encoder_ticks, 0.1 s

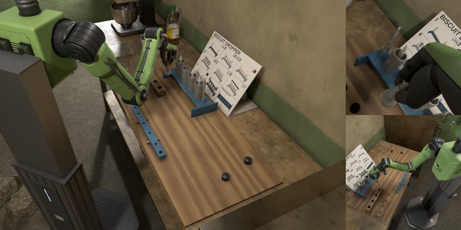R joints 23 11 107 -94 16, 566 -238 215, 0 0 -100, 95 -30 0, 8, tips 15 35 124, 24 58 126, 6 58 125, -10 41 57. Torso joints 887. Base. Camera -584 -730 969, 69 28 -66, 37 -93 0
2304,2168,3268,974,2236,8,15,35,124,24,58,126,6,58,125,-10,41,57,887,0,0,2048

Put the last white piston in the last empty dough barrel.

2386,2204,3177,973,2274,0,16,43,121,23,53,124,6,54,123,-10,42,57,887,0,0,2048
